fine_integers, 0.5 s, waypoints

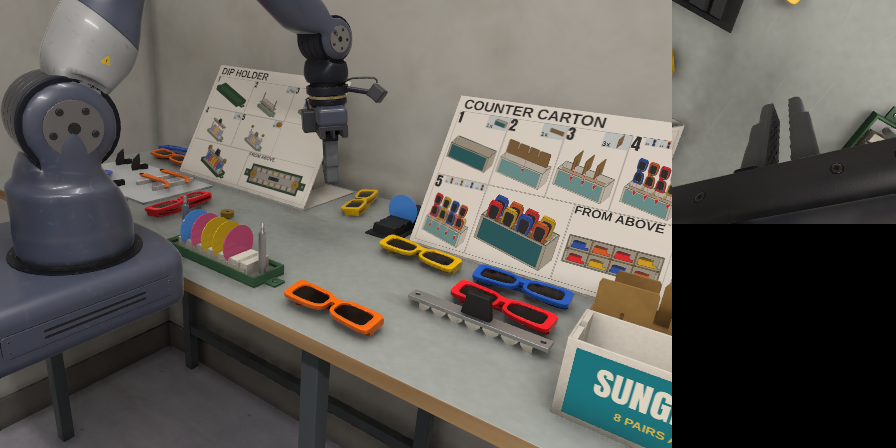R 464 -108 936, 7 -7 -100, -68 -73 0, 12. Base. Camera -250 -661 1180, 75 56 -35, 62 -79 5
46428,-10832,93631,28855,-11330,1426,1188,0,0,0

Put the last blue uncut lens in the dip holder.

60626,-14185,93553,23414,-18967,2230,1188,0,6,0
